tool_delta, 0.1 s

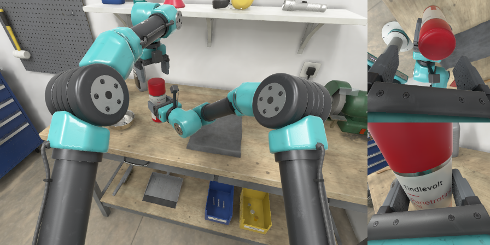R -107 445 696, -62 0 78, 78 0 62, 69. L -113 309 682, 1 100 0, 78 -1 63, 94. Camera 613, 0 62 78, 100 0 0

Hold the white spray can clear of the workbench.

R500489496502500500490 L502505502500500500500
